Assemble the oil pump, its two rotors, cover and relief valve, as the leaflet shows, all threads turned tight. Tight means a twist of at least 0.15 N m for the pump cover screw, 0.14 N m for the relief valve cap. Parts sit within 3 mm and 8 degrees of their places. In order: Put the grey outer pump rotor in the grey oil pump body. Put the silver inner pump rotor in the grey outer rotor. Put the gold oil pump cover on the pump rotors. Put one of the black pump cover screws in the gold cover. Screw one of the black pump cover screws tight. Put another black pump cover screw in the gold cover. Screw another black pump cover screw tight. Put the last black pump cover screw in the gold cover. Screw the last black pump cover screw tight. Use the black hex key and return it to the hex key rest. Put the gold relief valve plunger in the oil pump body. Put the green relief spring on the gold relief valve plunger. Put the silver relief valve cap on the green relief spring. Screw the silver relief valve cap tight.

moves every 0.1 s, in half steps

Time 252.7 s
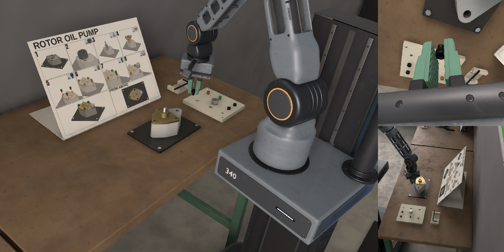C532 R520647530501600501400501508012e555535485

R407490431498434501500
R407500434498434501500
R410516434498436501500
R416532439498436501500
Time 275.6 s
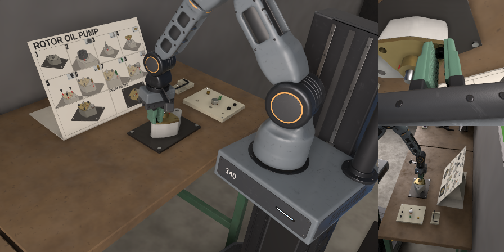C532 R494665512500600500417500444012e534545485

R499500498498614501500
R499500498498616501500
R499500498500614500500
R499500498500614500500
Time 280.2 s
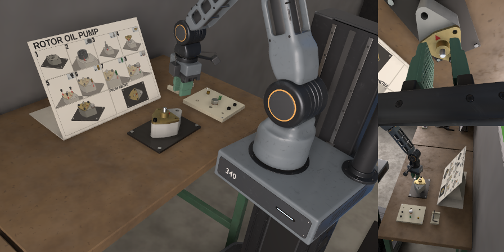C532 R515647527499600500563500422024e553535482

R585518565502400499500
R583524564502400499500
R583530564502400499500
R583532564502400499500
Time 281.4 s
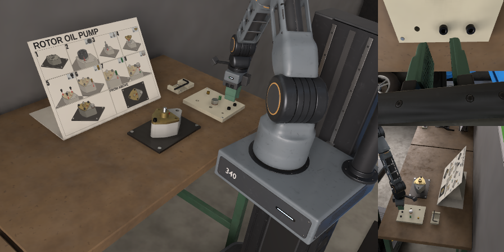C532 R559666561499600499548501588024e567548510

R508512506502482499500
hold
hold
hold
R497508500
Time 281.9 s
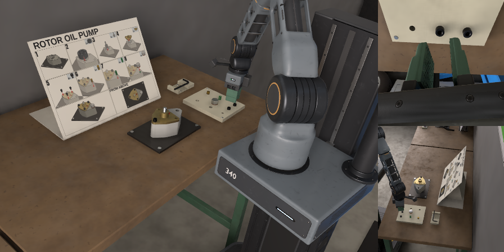C532 R560668561500600500541500591024e568549511

R496518501
R494530502
R494536502
R496536501
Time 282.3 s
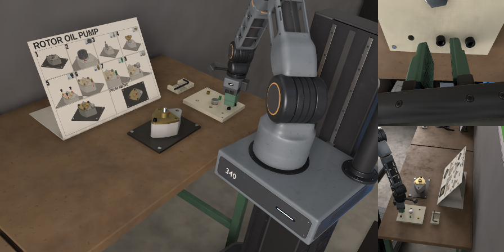C532 R559673562500600500541500591024e567553515

R498528501
R498520501
R500512500
hold
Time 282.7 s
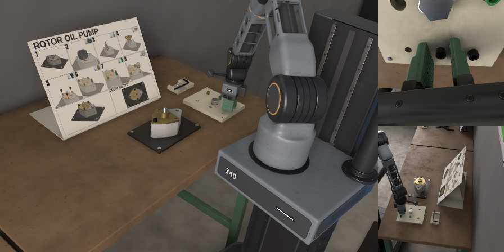C532 R559678562500600500541500591024e566556517

hold
R500500500500500500476
hold
hold
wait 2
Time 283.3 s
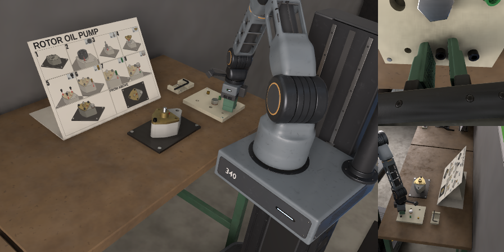C532 R559678562500600500541500591020e566556517

hold
hold
hold
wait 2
R500486500
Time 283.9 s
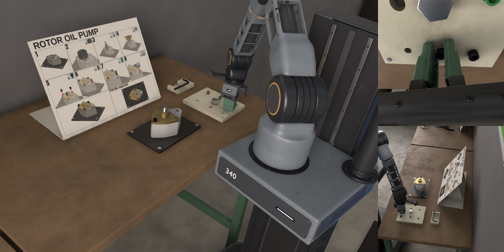C532 R559678562500600500541500591012e566556517

R499470498
R496442495
R489422493500498500500
R472412484500486500500
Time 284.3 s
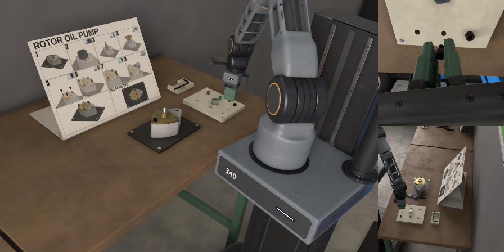C532 R557665561500600500540500592012e567549511

R449418472500468500500
R428430463500440500500
R416448455499414498500
R411464452499398498500
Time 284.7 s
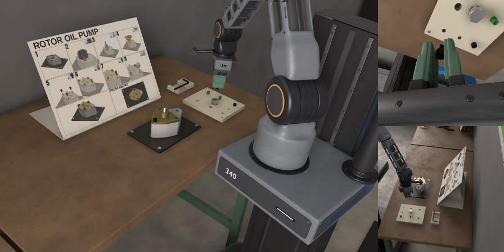C532 R542651553500600501491499600012e562540499

R407474450500392500500
R404484449498390501500
R403494448498388501500
R403504448500388500500
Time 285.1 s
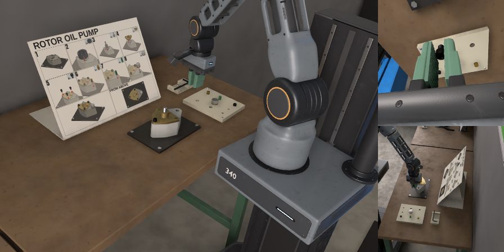C532 R522648542500600500422500562012e555538492

R403510448500388500500
R404520449500388500500
R408530451498390501500
R426540460498394501500
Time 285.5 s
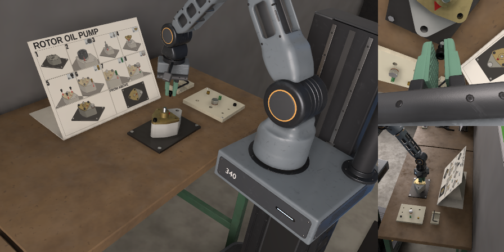C532 R502653531501600500401501486012e545541489

R446546472500404503500
R469542484501426502500
R488532495501452502500
R498516501500478500500
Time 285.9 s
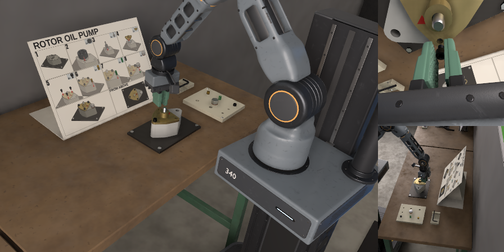C532 R497660528500600500419500442012e538546491

hold
R500500500500500500500
hold
hold
R500504500
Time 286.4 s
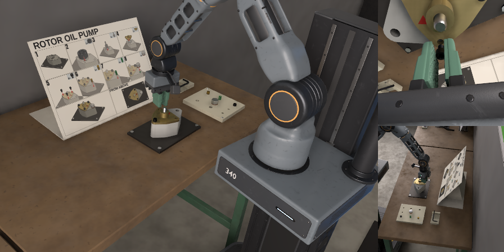C532 R497661529500600500419500441012e538546491

R502510499
R502512499
R500510500
R500510500
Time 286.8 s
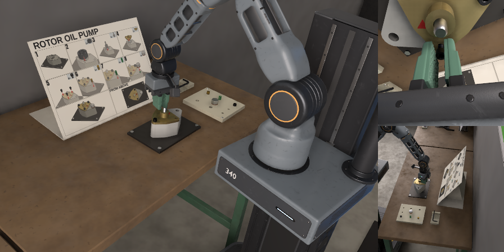C532 R497663528500600500419500441012e537547492

R500510500
R500508500
R500506500
hold
hold
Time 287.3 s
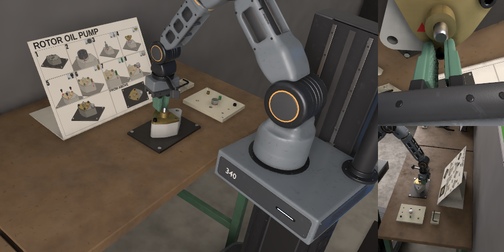C532 R497664528500600500419500441012e536548493

R500502500500544500500
R500502500498586501500
R500502500498606501500
R498502501500608500500
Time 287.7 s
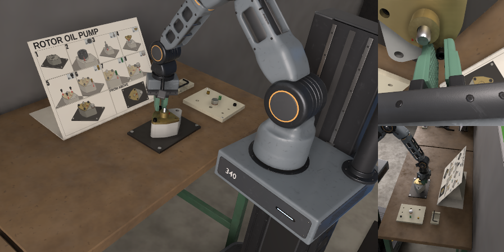C532 R497664528500600500401500487012e536548493

R498502501500608500500
R498502501500608500500
R498502501500608500500
R498502501498606501500
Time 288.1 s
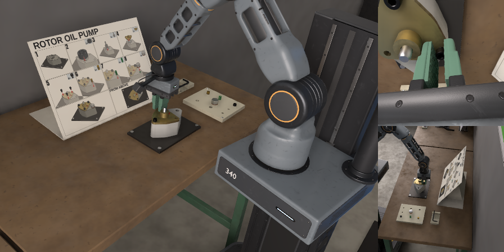C532 R497664528500600500421500561012e536548493

R498502501498608501500
R498502501500608500500
R498502501500608500500
R498502501498608501500
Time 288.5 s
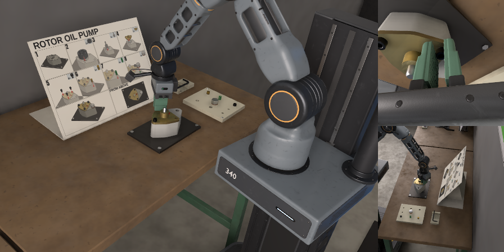C532 R497664528500600500487500599012e536548493

R500502500498608501500
R500502500500608500500
R500502500500608500500
R500502500498608501500
